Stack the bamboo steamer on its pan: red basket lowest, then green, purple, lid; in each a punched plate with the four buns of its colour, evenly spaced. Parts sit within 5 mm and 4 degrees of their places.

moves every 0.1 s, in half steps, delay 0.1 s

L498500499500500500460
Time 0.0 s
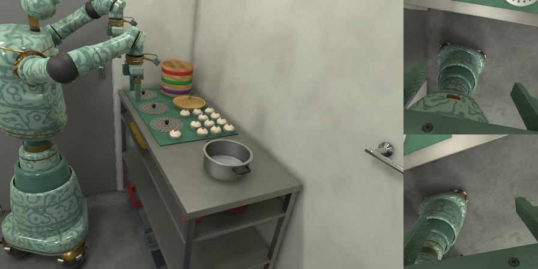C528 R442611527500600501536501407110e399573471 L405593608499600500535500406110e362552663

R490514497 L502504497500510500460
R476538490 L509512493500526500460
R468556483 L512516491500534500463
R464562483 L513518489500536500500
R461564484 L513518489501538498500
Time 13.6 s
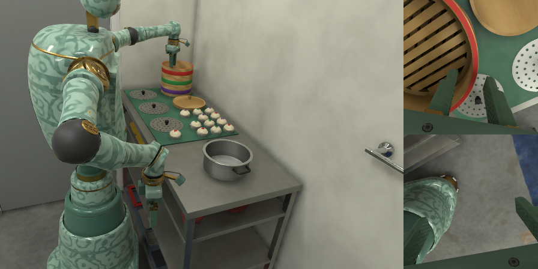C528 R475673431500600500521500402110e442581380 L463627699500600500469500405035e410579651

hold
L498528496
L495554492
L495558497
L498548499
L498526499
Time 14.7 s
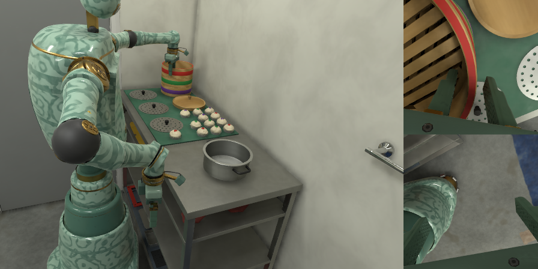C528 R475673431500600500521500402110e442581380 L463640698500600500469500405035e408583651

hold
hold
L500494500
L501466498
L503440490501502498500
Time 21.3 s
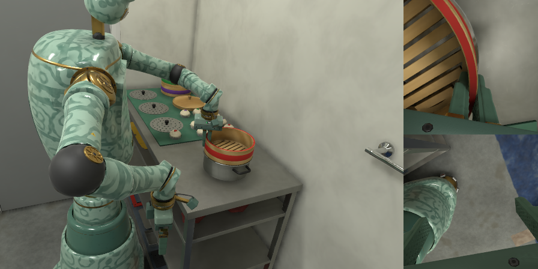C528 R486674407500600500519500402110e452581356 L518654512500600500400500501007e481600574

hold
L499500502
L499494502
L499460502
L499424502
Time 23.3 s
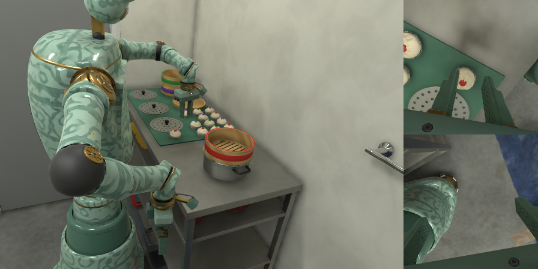C528 R486674407500600500519500402110e452581356 L493643556500600499429500430031e454586615

L461534570500464500500
L461534570502466501500
L461534570502466501500
L461534570500464500500
L461534570500464500500
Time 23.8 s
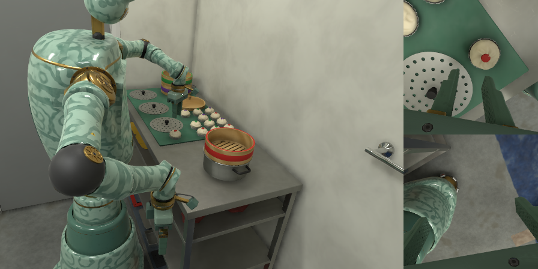C528 R486673407500600500519500402110e452581356 L481653576500600500457500410031e432587625

L461534570500464500500
L462534568499464502500
L463532566499466502500
L467528560500470500500
L481516535501484498500
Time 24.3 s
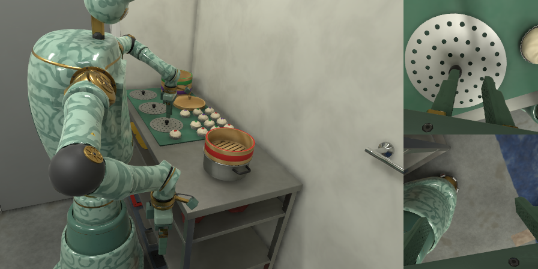C528 R486673407500600500519500402110e452581356 L471663595500600500490500401031e413584628

L494504510
hold
hold
L500500500
hold
L498514503500498500504
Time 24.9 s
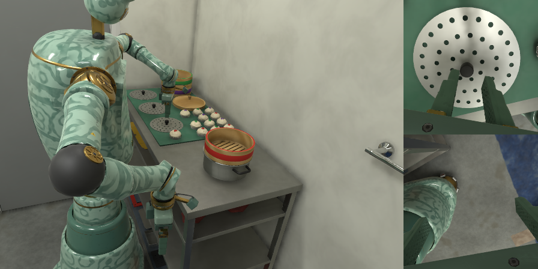C528 R486673407500600500519500402110e452581356 L469664598500600500494500400031e409583629

L495538509
L495550509
L498548503
L498534499
L498516499500500500500
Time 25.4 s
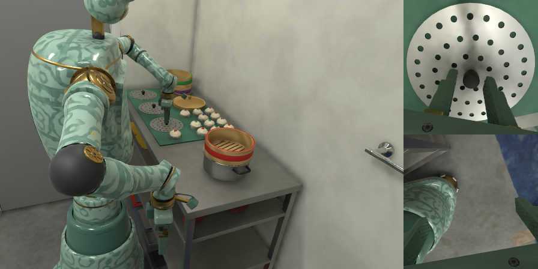C528 R486673407500600500519500402110e452581356 L468674599500600500495500400035e411586628

hold
hold
hold
L500498500500500500466
hold
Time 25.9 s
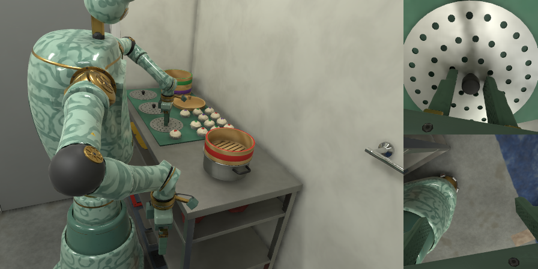C528 R486673407500600500519500402110e452581356 L468676599500600500495500400029e412587628

hold
hold
L500482500
L501454498
L510430487
L524418470
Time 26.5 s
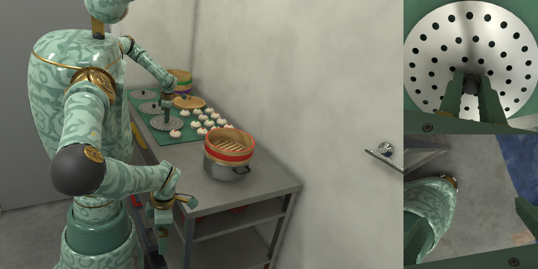C528 R486673407500600500519500402110e452581356 L468671599500600500495500400020e410585628

L540422452
L555438435500498500500
L562452427
L564460424499498502500e600508480
L565464422
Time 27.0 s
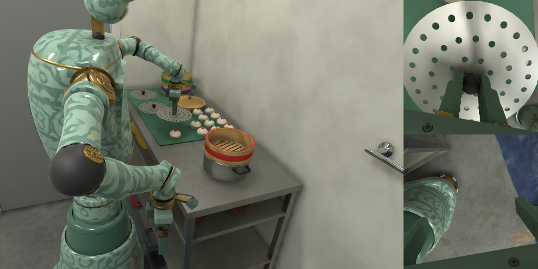C528 R486673407500600500519500402110e452581356 L480653585500600500496500400020e423586627

L565466422500498500500
L563466421
L563466421499498497500
L565466422
L564466424500498500500
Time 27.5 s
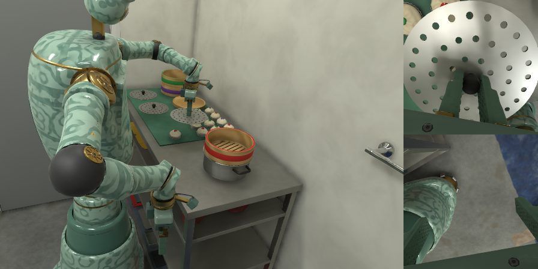C528 R486673407500600500519500402110e451581356 L499644563500600500498500400020e451585617

L565466422500498500500
L566468420
L566474420499498497500
L566480420
L568484420498498499500
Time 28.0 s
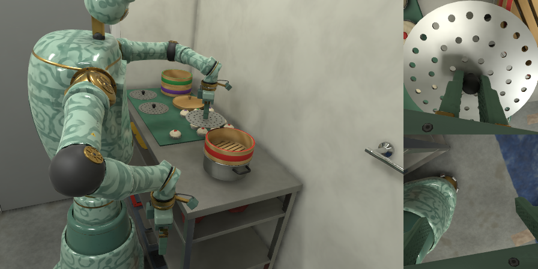C528 R486674407500600500519500402110e451581356 L518636541499600500500500400020e473580597

L568488420
L569496418499498497500
L568506420
L556522433499498497500
L537542457
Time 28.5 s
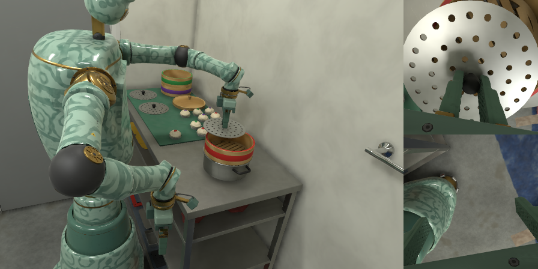C528 R486674407500600500519500402110e451581356 L537634519499600500502500400020e486579569

L519540479
L506520497
L501504503
hold
hold
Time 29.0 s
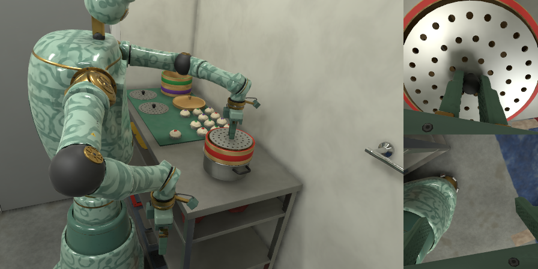C528 R486673407500600500519500402110e451581356 L542641513500600500502500400020e488583560

L498518503
L495540504
L496552502
L500554500
L500546500
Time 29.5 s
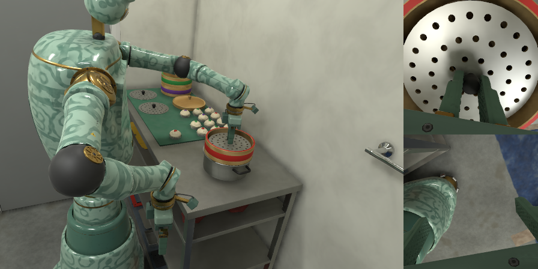C528 R486673407500600500519500402110e451581356 L542649513500600500502500400020e487588560

L498536499
L498518499
hold
L500500500
hold
L500502500501500498540
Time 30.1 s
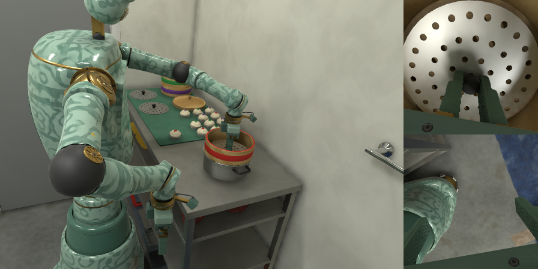C528 R486673407500600500519500402110e451581356 L542657513500600500502500400020e486592558

L500502500501500498540
L500500500500500500540
hold
hold
hold
L497494501
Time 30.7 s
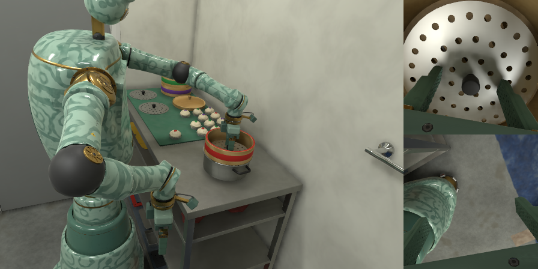C528 R486674407500600500519500402110e451581356 L542657513500600500502500400072e486593558

L496462502
L490428508
L473418526500504500500
L453432544500508500500
L437458560499508502500
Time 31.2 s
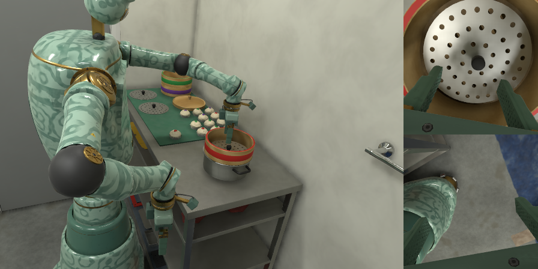C528 R486674407500600500519500402110e451581356 L538642517501600500500500400072e487586565

L427482568501510503500
L423500571501510503500
L422510570501510503500
L422520570501510503500
L424528569501510503500e444522576
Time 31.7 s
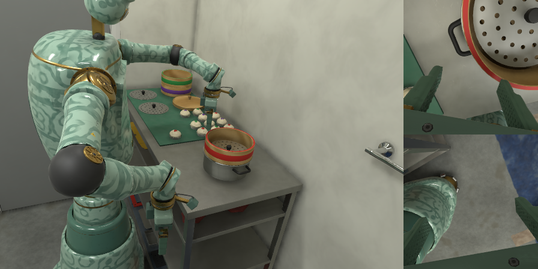C528 R486674407500600500519500402110e451581356 L518640535501600500491500400072e477583591

L427534568501510503500e438528570
L428540567501510503500
L429544565501510503500
L431548562501510503500
L433550563500510500500
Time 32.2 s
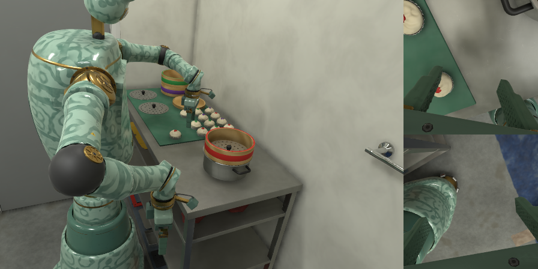C528 R486674407500600500519500402110e452581356 L498650553500600500481500402072e459589610

L434550561500510500500
L441552553500508500500
L454552543500506500500
L475532522
L491510507
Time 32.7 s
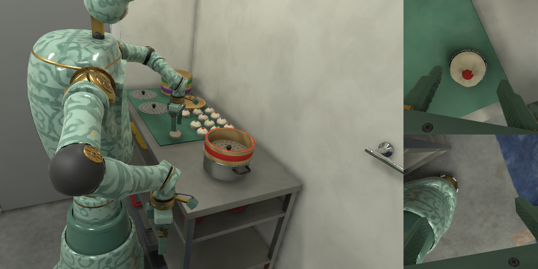C528 R486673407500600500519500402110e452581356 L482665567500600500474500403072e438595621

hold
hold
L500526500
L502552501
L502556501
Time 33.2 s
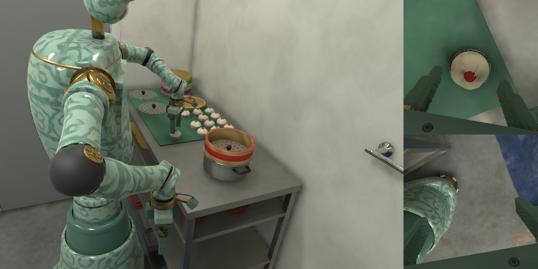C528 R486673407500600500519500402110e452581356 L482669567500600500474500403072e437596621

L502544501500500500500
L500524500
L500506500500500500500
hold
hold
hold
